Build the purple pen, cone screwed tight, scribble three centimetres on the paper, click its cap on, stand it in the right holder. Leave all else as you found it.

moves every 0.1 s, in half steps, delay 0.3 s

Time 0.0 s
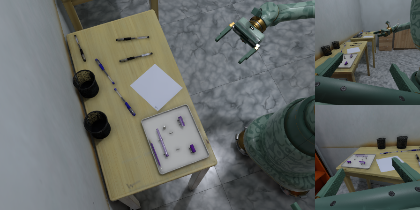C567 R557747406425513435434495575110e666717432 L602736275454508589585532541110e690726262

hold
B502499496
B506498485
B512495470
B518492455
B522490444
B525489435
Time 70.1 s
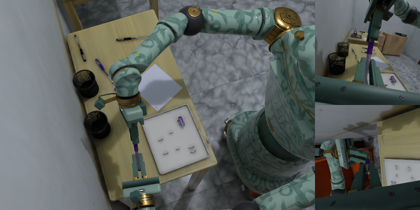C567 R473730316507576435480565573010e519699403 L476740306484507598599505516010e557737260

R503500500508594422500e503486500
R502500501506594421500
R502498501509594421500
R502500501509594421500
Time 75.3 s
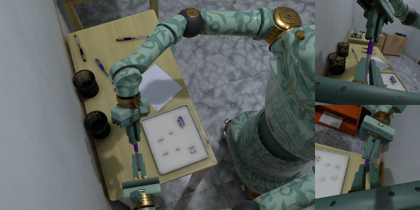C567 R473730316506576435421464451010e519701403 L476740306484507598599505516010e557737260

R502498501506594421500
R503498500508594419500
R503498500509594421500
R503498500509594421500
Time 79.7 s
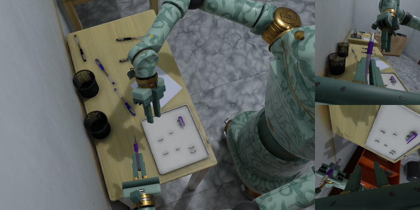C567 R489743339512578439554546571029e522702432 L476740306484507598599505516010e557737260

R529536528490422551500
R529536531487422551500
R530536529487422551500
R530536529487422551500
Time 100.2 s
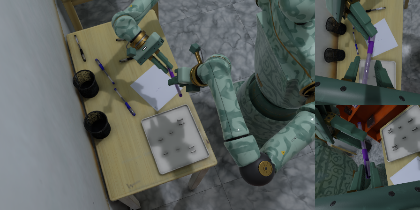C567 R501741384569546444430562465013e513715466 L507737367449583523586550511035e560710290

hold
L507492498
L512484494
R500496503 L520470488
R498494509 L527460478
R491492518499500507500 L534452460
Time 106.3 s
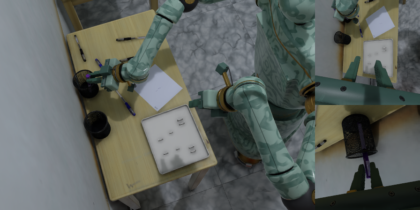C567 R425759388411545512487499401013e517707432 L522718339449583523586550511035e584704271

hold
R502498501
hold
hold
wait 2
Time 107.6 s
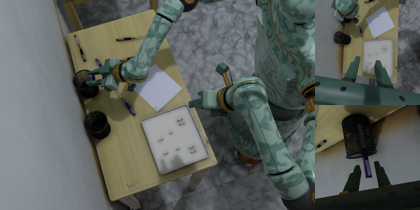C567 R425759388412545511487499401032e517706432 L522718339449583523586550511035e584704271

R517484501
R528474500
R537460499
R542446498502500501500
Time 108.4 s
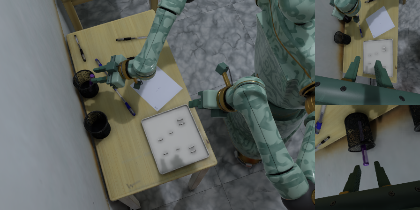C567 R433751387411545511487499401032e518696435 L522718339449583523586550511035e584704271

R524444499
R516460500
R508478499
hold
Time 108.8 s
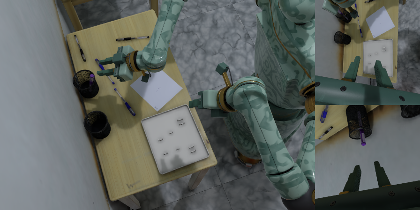C567 R441736386411545511488499401032e521684438 L522718339449583523586550511035e584704271

R502498501
R502498501
hold
hold
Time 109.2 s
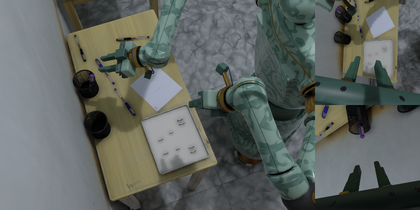C567 R443730385412545511487499401032e523680439 L522718339449583523586550511035e584704271

hold
hold
hold
hold
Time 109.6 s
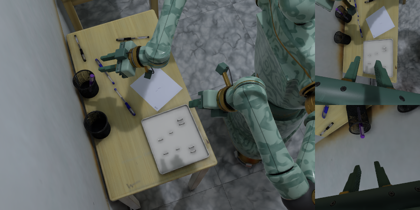C567 R443730385412545511487499401032e523680439 L522718339449583523586550511035e584704271

hold
hold
hold
hold
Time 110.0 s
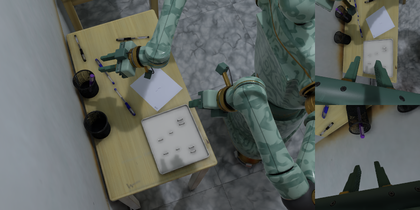C567 R443730385412545511487499401032e523680439 L522718339449583523586550511035e584704271

done
